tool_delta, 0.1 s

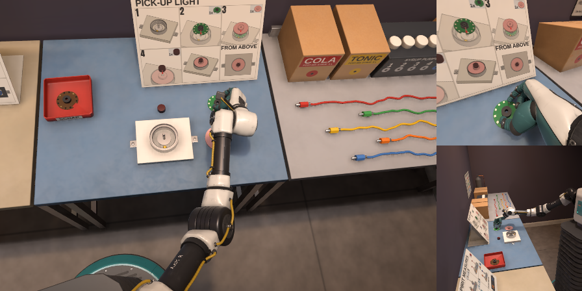R 128 1047 580, -50 81 30, 52 0 86, 21, tips 15 22 124, 15 72 125, 6 43 74, -10 40 66, -21 39 60. Base. Camera 1075, 11 92 36, 99 -12 0

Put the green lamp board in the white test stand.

R498500505500500500501t500500500i500500500m500500500r500500499l500500500 B500500500
